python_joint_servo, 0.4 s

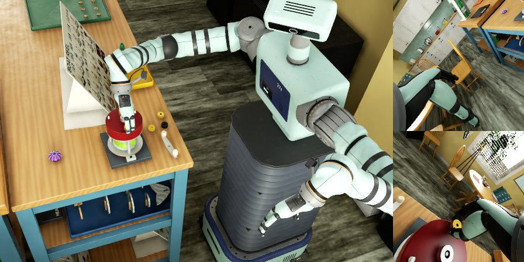R joints 77 38 -37 75 119 -99 -4, 583 -74 157, 0 -1 -100, 18 98 -1, 15, tips 11 26 104, 20 52 104, 6 56 105. L joints -27 83 66 123 122 -100 53, 356 449 248, 0 0 -100, -100 0 0, 81, tips 13 10 103, 18 -89 104, 3 -90 105. Torso joints 212. Base. Camera 841 877 1188, -32 -61 -73, -92 39 8
right.servo_j([1.345, 0.659, -0.643, 1.308, 2.078, -1.728, -0.063])
right.gripper.move(0.015)
right.move_thumb(0.011, 0.026, 0.104)
right.move_index(0.020, 0.052, 0.104)
right.move_middle(0.006, 0.056, 0.105)
left.servo_j([-0.470, 1.456, 1.150, 2.144, 2.124, -1.741, 0.925])
left.gripper.move(0.081)
left.move_thumb(0.013, 0.010, 0.103)
left.move_index(0.018, -0.089, 0.104)
left.move_middle(0.003, -0.090, 0.105)
torso.move(0.212)
base.move(0.000, 0.000, 0.000)

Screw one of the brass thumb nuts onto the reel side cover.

right.servo_j([1.362, 0.778, -0.832, 1.684, 1.521, -1.621, 1.116])
right.gripper.move(0.000)
right.move_thumb(0.014, 0.046, 0.097)
right.move_index(0.019, 0.045, 0.102)
right.move_middle(0.005, 0.042, 0.099)
left.servo_j([-0.469, 1.458, 1.146, 2.145, 2.121, -1.738, 0.926])
